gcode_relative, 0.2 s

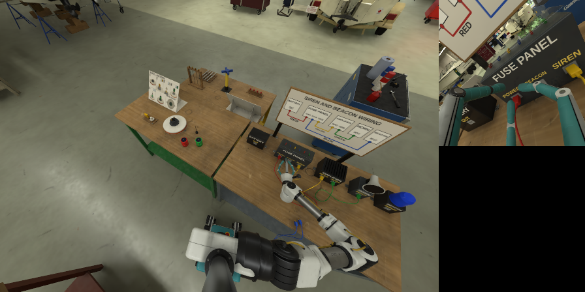R 645 -372 119, 97 -7 -25, -26 -29 -92, 28, tips 0 -20 200, 18 10 199, -18 10 200. Base. Camera 43 7 1123, 52 12 -84, 22 -97 0

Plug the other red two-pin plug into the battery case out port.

G91 G1 X0.3 Y3.4 Z1.1 A-0.2 B0.0 C0.0 S28.1
M100 (base) -8.4 -20.5 0.0
